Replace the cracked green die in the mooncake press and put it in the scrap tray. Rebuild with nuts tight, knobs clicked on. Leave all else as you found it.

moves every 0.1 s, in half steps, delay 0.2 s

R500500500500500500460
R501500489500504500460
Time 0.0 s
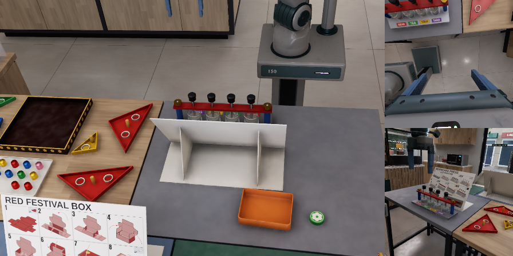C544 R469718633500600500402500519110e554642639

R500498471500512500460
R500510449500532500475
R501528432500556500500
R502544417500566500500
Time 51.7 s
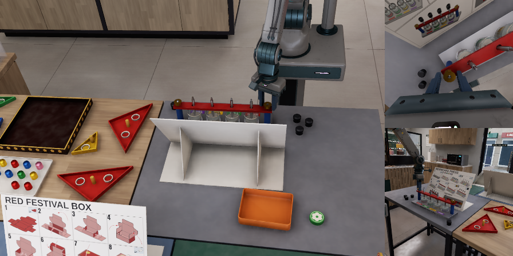C544 R537772554500600499433501574039e563649607

R498500499500620500500
R499500502500622500500
R499500502500622500500
R500500500500620500500
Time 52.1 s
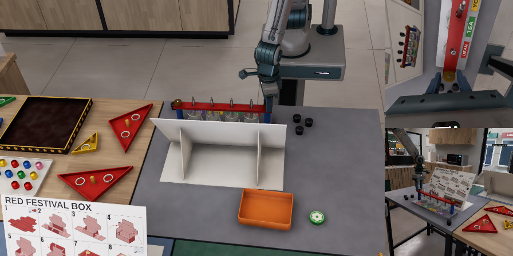C544 R537772554501600500516500599039e569650605

R500498500502620501500
R500498500502620501500
R501500498499612502500
R500500500499570502500
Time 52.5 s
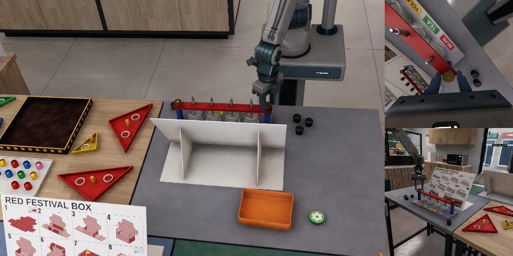C544 R537772554501600500588499548039e575651602

R499500502500526500500
hold
hold
R500500500500492500461
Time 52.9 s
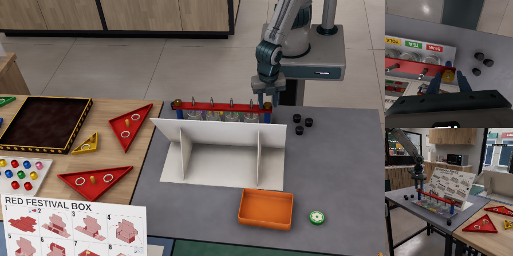C544 R537772554501600500600499507039e578652601

R500500500500460500500
R502500501500426500500
R500500500500410500500
R500500500500408500500
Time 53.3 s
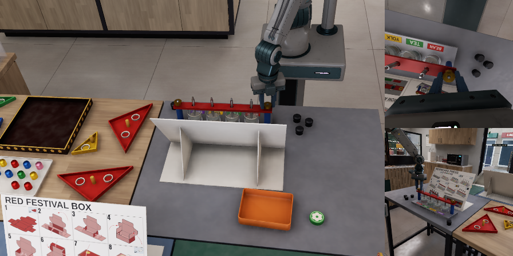C544 R537772554500600500596500527029e575651602

R502500501500408500500
R502500501501408498500
R502500501501406498500
R502502501500406500500
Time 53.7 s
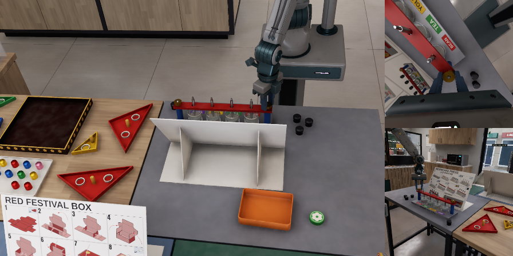C544 R537772554500600500558500582029e570650604

R500500500501408498500
R500502500501408498500
R500502500498408499500
R501502498500408500500
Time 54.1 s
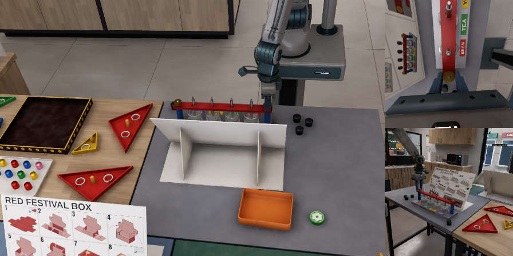C544 R537772554500600500492500600029e566650606

R501500498500408500500
R501502498498408499500
R501500498498408499500
R500500500500408500500
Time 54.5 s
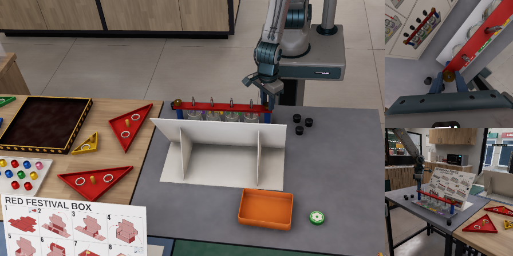C544 R537772554500600500431500572029e562649608

R500500500498408499500
R500500500499406497500
R500500500499406497500
R502500501498408499500
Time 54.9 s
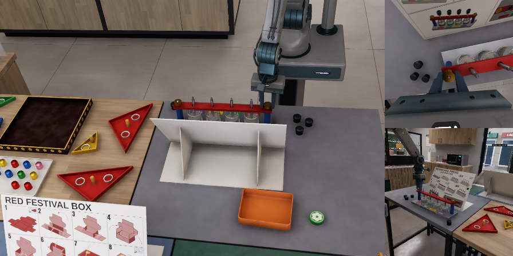C544 R537772554500600499401500512029e558649609

R503500499498408499500
R503500499500408500500
R501500498500408500500
R500500500498408499500
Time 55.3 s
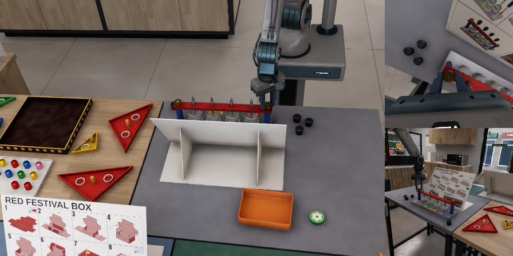C544 R537772554500600499416500446029e555649611

R500500500498408499500
R501500498498408499500
R501500498498406499500
R503500499498406499500
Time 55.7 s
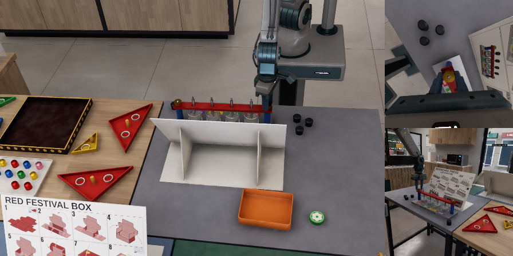C544 R537772554500600499470500405029e550650612

R502500501498408499500
R502500501498408499500
R502500501498410499500
R500500500498438499500
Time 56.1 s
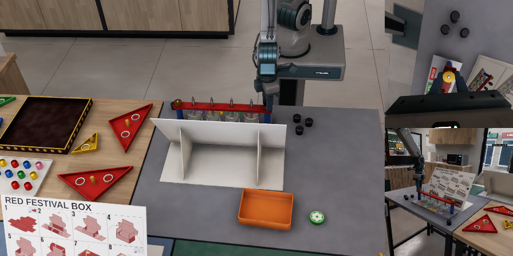C544 R537772554500600500537500407029e546650614

hold
hold
hold
R503502499499550497510
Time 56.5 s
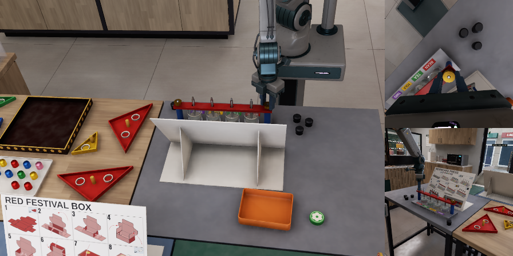C544 R537772554500600500568500426029e544651614

R503502499501600498500
R503502499500618500500
R500500500500620500500
R500498500502620501500
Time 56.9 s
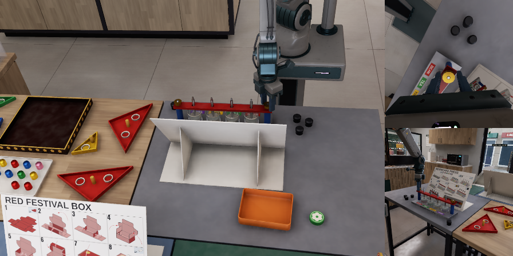C544 R537772554501600500527500404039e548650613

R500500500502620501500
R502500501502620501500
R500500500503622499500
R500500500503620499500
